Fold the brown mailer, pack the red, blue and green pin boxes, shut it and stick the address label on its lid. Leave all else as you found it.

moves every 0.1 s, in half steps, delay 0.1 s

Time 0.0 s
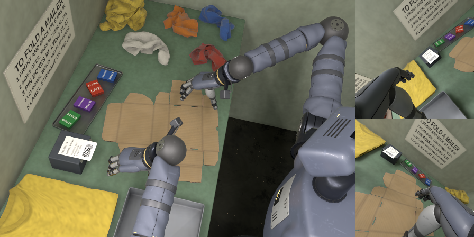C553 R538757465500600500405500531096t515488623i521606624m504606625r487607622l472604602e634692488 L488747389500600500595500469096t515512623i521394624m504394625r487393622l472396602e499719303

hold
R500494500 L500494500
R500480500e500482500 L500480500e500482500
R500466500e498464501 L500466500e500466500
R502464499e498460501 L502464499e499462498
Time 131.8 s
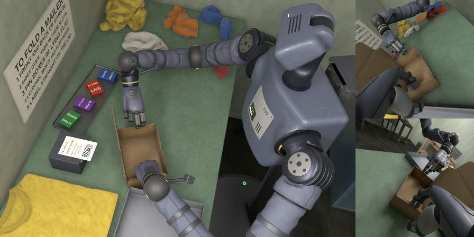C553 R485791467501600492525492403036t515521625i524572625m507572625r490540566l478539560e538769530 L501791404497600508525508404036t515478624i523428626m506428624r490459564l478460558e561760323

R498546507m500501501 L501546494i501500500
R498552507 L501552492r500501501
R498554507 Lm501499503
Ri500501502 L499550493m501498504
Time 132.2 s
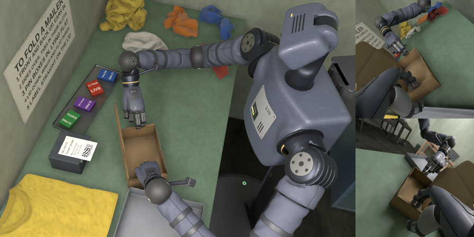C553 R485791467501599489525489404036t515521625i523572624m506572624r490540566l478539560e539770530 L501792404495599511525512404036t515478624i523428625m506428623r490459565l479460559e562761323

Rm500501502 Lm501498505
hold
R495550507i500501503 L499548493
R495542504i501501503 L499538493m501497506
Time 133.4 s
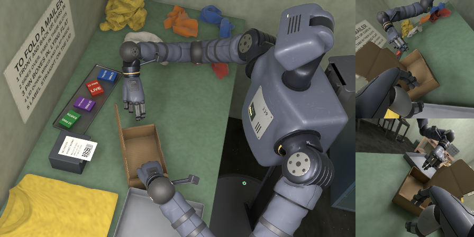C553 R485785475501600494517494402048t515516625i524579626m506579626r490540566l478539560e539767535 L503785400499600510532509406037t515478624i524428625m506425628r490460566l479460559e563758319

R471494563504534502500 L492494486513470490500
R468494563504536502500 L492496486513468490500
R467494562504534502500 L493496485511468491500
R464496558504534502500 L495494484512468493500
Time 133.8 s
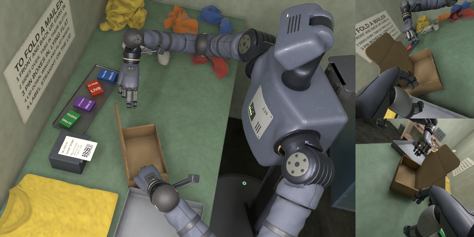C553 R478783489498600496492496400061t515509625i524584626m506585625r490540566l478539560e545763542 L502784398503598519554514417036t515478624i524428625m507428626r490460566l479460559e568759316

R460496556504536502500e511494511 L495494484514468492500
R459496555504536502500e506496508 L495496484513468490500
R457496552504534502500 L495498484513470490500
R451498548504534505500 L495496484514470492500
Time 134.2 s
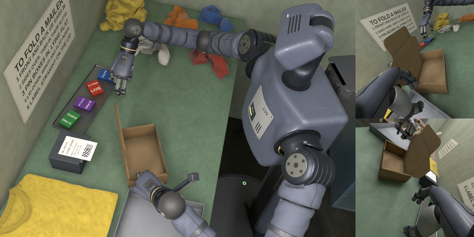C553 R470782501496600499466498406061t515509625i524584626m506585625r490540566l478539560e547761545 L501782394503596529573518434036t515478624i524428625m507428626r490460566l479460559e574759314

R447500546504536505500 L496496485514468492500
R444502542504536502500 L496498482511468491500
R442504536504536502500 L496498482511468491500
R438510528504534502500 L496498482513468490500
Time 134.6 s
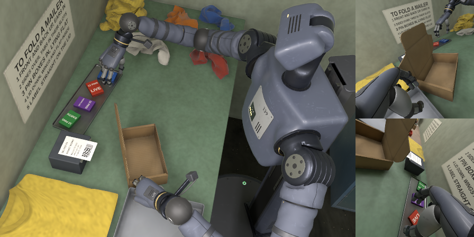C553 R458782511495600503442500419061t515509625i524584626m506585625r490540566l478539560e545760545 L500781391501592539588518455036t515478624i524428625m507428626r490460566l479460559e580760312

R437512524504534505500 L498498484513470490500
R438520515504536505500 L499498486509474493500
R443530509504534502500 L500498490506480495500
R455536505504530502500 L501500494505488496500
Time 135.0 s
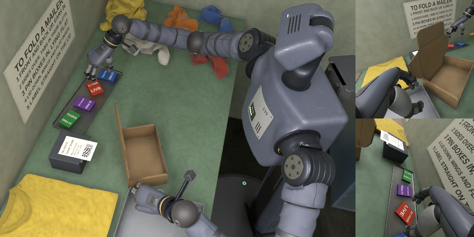C553 R443787516495600507421500439061t515509625i524584626m506585625r490540566l478539560e537760540 L500780388497588547596515478036t515478624i524428625m507428626r490460566l479460559e586761311

R469538499502526503500
R485526497502516503500
hold
hold
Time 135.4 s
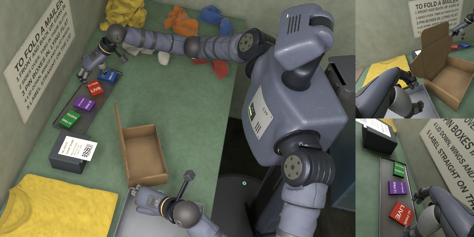C553 R438792516495599509414500450061t515509625i524584626m506585625r490540566l478539560e536762537 L499780388497588548597514480036t515478624i524428625m507428626r490460566l479460559e586761311

hold
hold
L503500500
L504498499
hold
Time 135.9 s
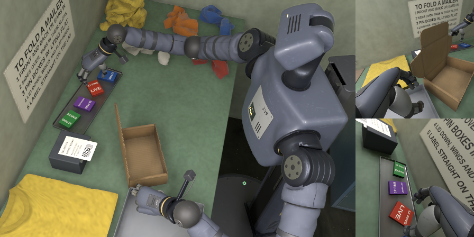C553 R438792516494599510414500450061t515509625i524584626m506585625r490540566l478539560e536762537 L500780388497588548597514480036t515478624i524428625m507428626r490460566l479460559e586761311

hold
R499500498
hold
R499508498
R499526498
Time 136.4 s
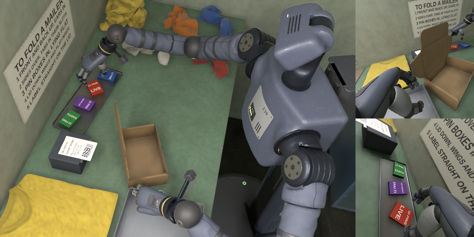C553 R438792516494599510414500450061t515509625i524584626m506585625r490540566l478539560e536763537 L500780388497588548597514480036t515478624i524428625m507428626r490460566l479460559e587761311

R498542497500498500500
R498548497
R497544500
R500536500
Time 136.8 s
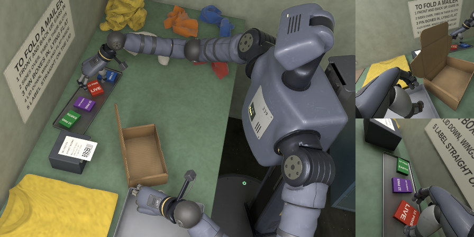C553 R437802515494599509414500449061t515509625i524584626m506585625r490540566l478539560e537765535 L500780388497588548597514480036t515478624i524428625m507428626r490460566l479460559e587761311

R502524499t500506500i499496500m500493500
R500514500t500512500i499490500m500488500
R498508501t500512500i500490500m500488500
Rt500504500m500495500
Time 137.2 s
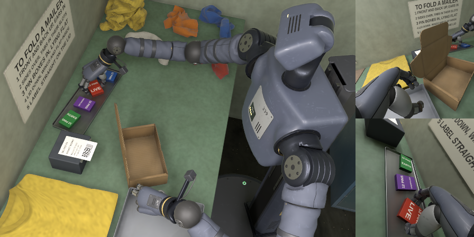C553 R437805515494599509414500449048t515515625i523579626m506577626r490540566l478539560e538766534 L500780388497588548597514480036t515478624i524428625m507428626r490460566l479460559e587761311

R501504502t500500499i500498499m500498499
Rt500506499i500496499m500496499r500500499l501501499
Rt501513498i499494499m500494498r500500497l501500497
Rt501516498i499493499m500492498l501500497
R501502502i499493499r500500497l501500497
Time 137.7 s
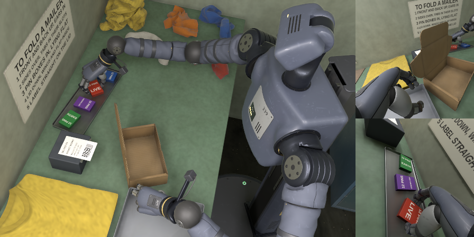C553 R437805515494599509414499449046t515515624i524577625m506576626r490540565l479539559e538766534 L500780388497588548597514480036t515478624i524428625m507428626r490460566l479460559e587761311

R501498502t501515498i499492499m500491498r500500497l501500497
R501490502r500500497
R500474500r500500497l500500498 L501500502
R500458500
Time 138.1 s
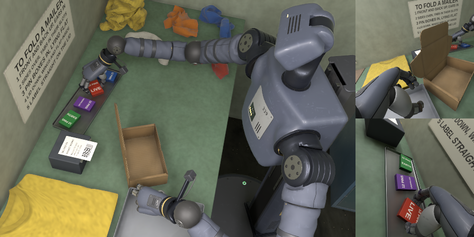C553 R438805515494599509414500449045t515516625i523576625m507576625r490540561l480539555e538766534 L500780388497588548597514480036t515478624i524428625m507428626r490460566l479460559e587761311

R500448500i500493499r500500497l500501498
R500452500
R500472500
Rr499501498l500501499
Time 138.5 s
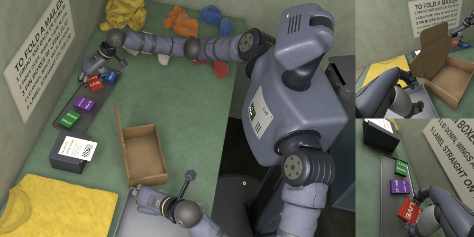C553 R437795515494599510414500449045t515516625i524576625m507576625r491540558l479540553e536763536 L500780388497588548597514480036t515478624i524428625m507428626r490460566l479460559e587761311

hold
hold
R516476500499490498500r500502499l500501499
R533454500498482497500
R554450498498476497500
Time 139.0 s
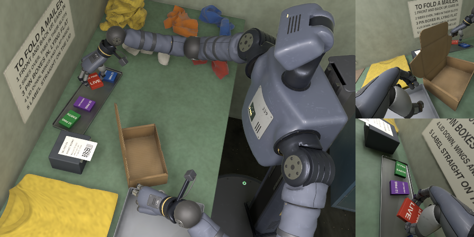C553 R440791515495599509417500445045t515516625i524576625m507576625r490542556l478541551e537761538 L500780388497588548597514480036t515478624i524428625m507428626r490460566l479460559e587761311

R572458492498472497500
R582470481498470497500
R585482469498470497500
R582490456496470495500e541508516
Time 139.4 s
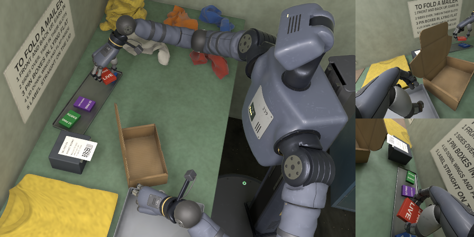C553 R453784513495600506428501431045t515516625i524576625m507576625r490543556l478542551e544760545 L500780388497588548597514480036t515478624i524428625m507428626r490460566l479460559e587761311

R578494447496472495500
R570498440496472495500
R565502434496470495500
R559504426496470495500
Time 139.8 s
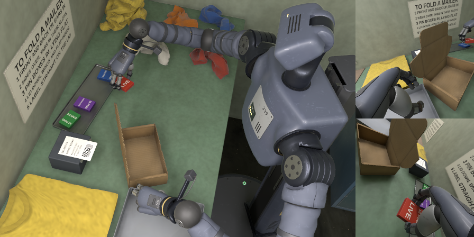C553 R470782502496600504445501417045t515516625i524576625m507576625r490543556l478542551e552762548 L500780388497588548597514480036t515478624i524428625m507428626r490460566l479460559e587761311

R554504422498470497500
R545504419498472497500
R539504416496472495500
R529504414498470497500
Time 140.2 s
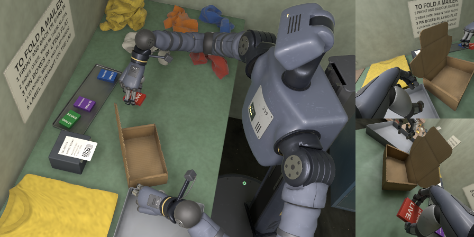C553 R482783486498600501464500407045t515516625i524576625m507576625r490543556l478542551e551764545 L500780388497588548597514480036t515478624i524428625m507428626r490460566l479460559e587761311

R522502414499470498500
R515500415499468498500
R509498417499466498500e449516441
R505502419499466498500e451516437
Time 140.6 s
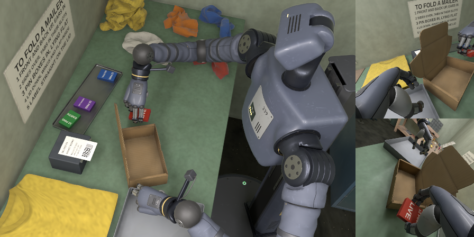C553 R487784467500600500487500401045t515516625i524576625m507576625r490543556l478542551e543768536 L500780388497588548597514480036t515478624i524428625m507428626r490460566l479460559e587761311

R505508422500466500500
R504524434500466500500
R502542448498470501500
R502556470498478501500
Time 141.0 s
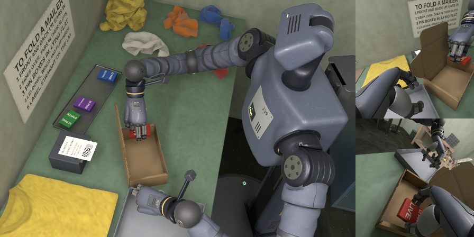C553 R488787450500600500513500401045t515516625i524576625m507576625r490543556l478542551e533770523 L500780388497588548597514480036t515478624i524428625m507428626r490460566l479460559e587761311

R501562489498484501500
R500560497
R500552500500498500500 L500500500
R500536500
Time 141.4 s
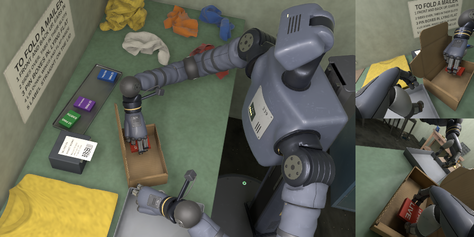C553 R489801446500600500526500403045t515516625i524576625m507576625r490543556l478542551e535774519 L500780388497588548597514480036t515478624i524428625m507428626r490460566l479460559e587761311

R502522499t500512498i499495499m500494498
R501512502t500504500i500498500m500498500
R501504502t500499500i500501500m500501500
Rt500498500i500502500m500502500
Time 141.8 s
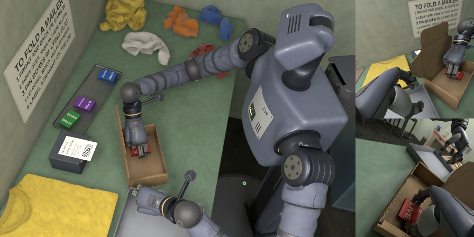C553 R489805446500600500526500403046t515515625i524576626m507576625r490543556l478542551e536775519 L500780388497588548597514480036t515478624i524428625m507428626r490460566l479460559e587761311

Rt500497500i500503500m500503500
Rt500496500i500504500m500504500
R500500500i500504500m500505500r500500503l500499504
Rt500499500m500503500r500499504l500499503
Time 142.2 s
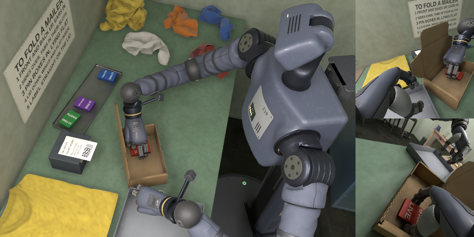C553 R489806446500600500526500403055t515511625i524581626m507581625r490542557l478541552e536775519 L500780388497588548597514480036t515478624i524428625m507428626r490460566l479460559e587761311

Rr500498507l501498506
Rl500499503
Rr500501503l500500503
Rr500500502l500500502
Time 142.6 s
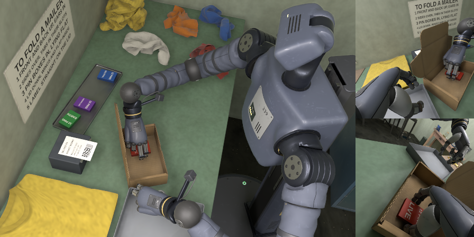C553 R489806446500600500526500403056t515511625i524582625m507582625r490541563l478540557e536775519 L500780388497588548597514480036t515478624i524428625m507428626r490460566l479460559e587761311

Rr500500502
R500496500
R500474500r500499501l501500501
R500448503
R501428507
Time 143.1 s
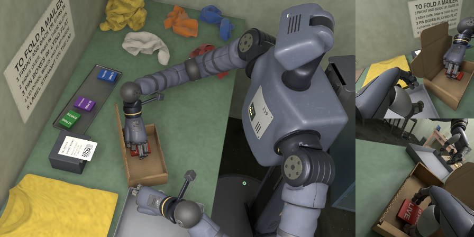C553 R489803446500600500526500403056t515511625i524582625m507582625r490541565l478540559e535774519 L500780388497588548597514480036t515478624i524428625m507428626r490460566l479460559e587761311

R501422514
R502434532500502500500
R502452552500506500500t500496500i500505500m500505500
R500472561499514498500t500488500i500513500m500513500
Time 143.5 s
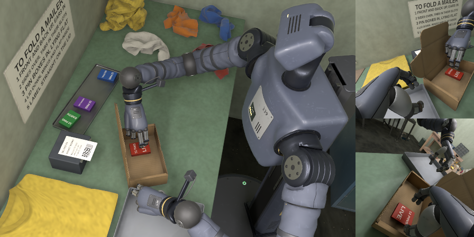C553 R489787451499600500525500403056t515511625i524582625m507582625r490540566l479540559e532769525 L500780388497588548597514480036t515478624i524428625m507428626r490460566l479460559e587761311

R497488564499522498500t500488500i500512500e532494541
R494496561500528500500
R492498557502534499500
R490498559502534499500
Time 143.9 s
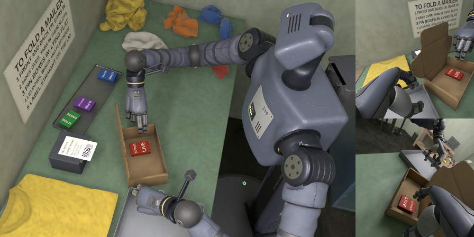C553 R488784465500600499507499400081t515499625i524595626m507595625r490540566l479540559e540767534 L500780388497588548597514480036t515478624i524428625m507428626r490460566l479460559e587760311

R490498559500534500500
R490498559500534500500
R489498557500536500500
R489498557500536500500
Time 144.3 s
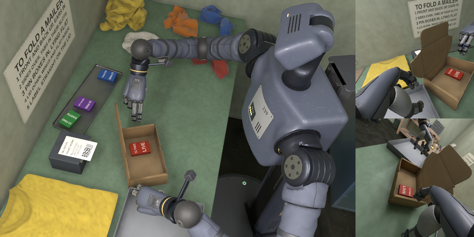C553 R486784476500600499484499401082t515498625i524595626m507595625r490540566l479540559e546765541 L500780388497588548597514480036t515478624i524428625m507428626r490460566l479460559e587761311

R489498557502534499500
R487498558502534499500
R486498557500534500500e532496518
R488498555500534500500e531498514
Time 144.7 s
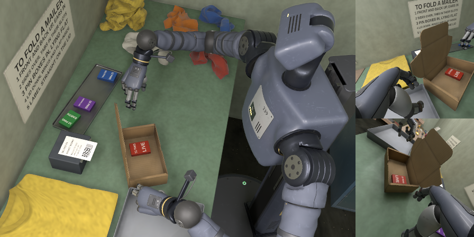C553 R483783489500600499458500409082t515498625i524595626m507595625r490540566l479540559e554763548 L500780388497588548597514480036t515478624i524428625m507428626r490460566l479460559e587760311

R486498557500534500500e528496513
R483496556501534502500
R483498556503534500500
R482498555502534499500
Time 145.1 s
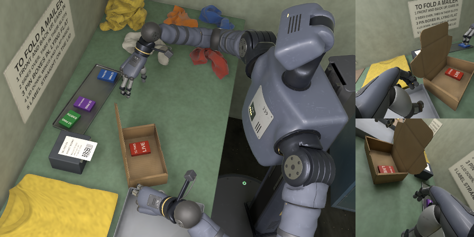C553 R480782501500600499436499423082t515498625i524595626m507595625r490540566l479540559e561762551 L500780388497588548597514480036t515478624i524428625m507428626r490460566l479460559e587761311

R479498554500534500500
R478496553500534500500
R476496554500536500500
R474498554502536499500
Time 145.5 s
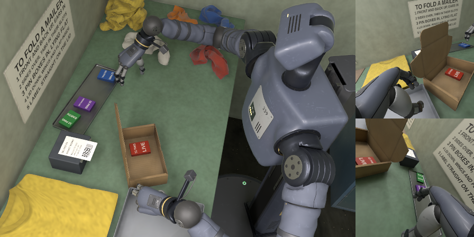C553 R475782513500600499418500442082t515498625i524595626m507595625r490540566l479540559e564761552 L500780388497588548597514480036t515478624i524428625m507428626r490460566l479460559e587761311

R471500551502534499500
R466500547501534502500
R463500544501534502500
R460502539500534500500
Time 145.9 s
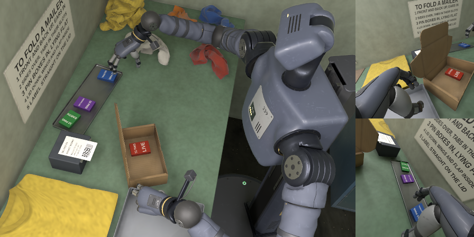C553 R468782524500600499406500466082t515498625i524595626m507595625r490540566l479540559e562761552 L500780388497588548597514480036t515478624i524428625m507428626r490460566l479460559e587761311

R456506535500534500500
R451510528501534502500
R449514519503534500500
R450524511502534499500
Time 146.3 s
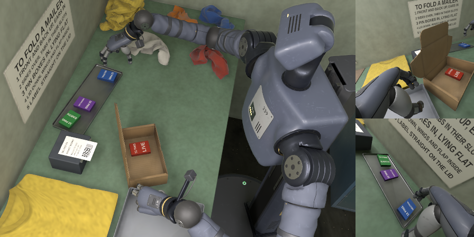C553 R459783532500600499400500492082t515498625i524595626m507595625r490540566l479540559e556761550 L500780388497588548597514480036t515478624i524428625m507428626r490460566l479460559e587761311

R455532505500534500500
R469536499501530502500
R482534496501526502500
R492520499
